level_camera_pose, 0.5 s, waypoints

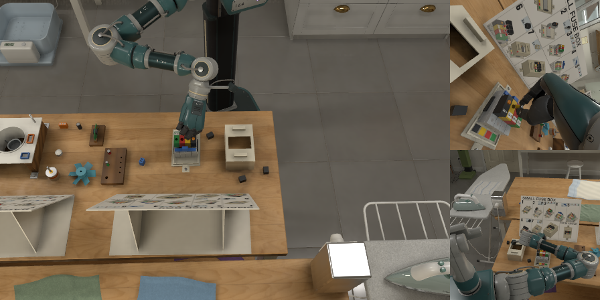R -93 1073 657, -38 92 -8, 6 -6 -100, 1, tips 15 32 125, 17 51 125, 6 44 68, -10 41 61, -21 40 55. Base. Camera 1172, 2 87 49, 100 -2 0
R477768414462592492506494400001t500500500i500500500m500500500r500500500l500500500 B500500500

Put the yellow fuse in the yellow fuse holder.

R477770414462592492506494400000t501507499i500498499
